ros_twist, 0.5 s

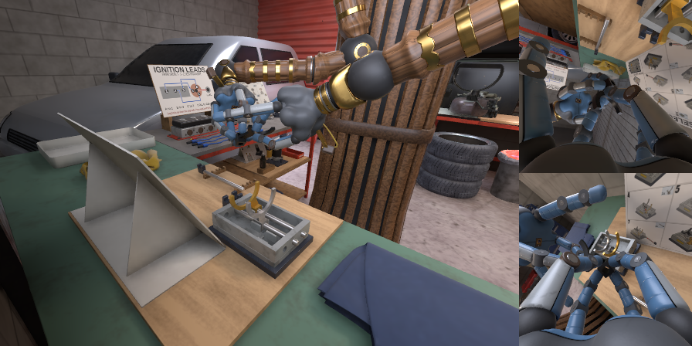R 383 -263 222, 58 63 -51, -22 -48 -85, 26, tips 0 -21 179, 21 0 178, 0 25 179, -21 0 179. L 381 -207 237, -2 -86 -51, 49 44 -76, 0, tips 0 10 178, 124 0 173, 0 -10 179, -125 0 173. Base. Camera 876 114 395, -77 -48 -42, -54 84 3

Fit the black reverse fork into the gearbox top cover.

right_twist: {linear: {x: 0.000, y: 0.000, z: 0.000}, angular: {x: 0.00, y: 0.00, z: 0.00}}
right_gripper: {position: 0.041}
right_thumb: {thumb_x: 0.000, thumb_y: -0.014, thumb_z: 0.002}
right_index: {index_x: 0.016, index_y: 0.000, index_z: 0.003}
right_middle: {middle_x: 0.000, middle_y: 0.012, middle_z: 0.002}
right_ring: {ring_x: -0.017, ring_y: 0.000, ring_z: 0.001}
left_twist: {linear: {x: 0.000, y: 0.000, z: 0.000}, angular: {x: 0.00, y: 0.00, z: 0.00}}
left_gripper: {position: 0.000}
left_thumb: {thumb_x: 0.000, thumb_y: 0.000, thumb_z: 0.000}
left_index: {index_x: -0.010, index_y: 0.000, index_z: 0.004}
left_middle: {middle_x: 0.000, middle_y: 0.000, middle_z: 0.000}
left_ring: {ring_x: -0.001, ring_y: 0.000, ring_z: -0.002}
cmd_vel: {linear: {x: 0.000, y: 0.000}, angular: {z: 0.000}}
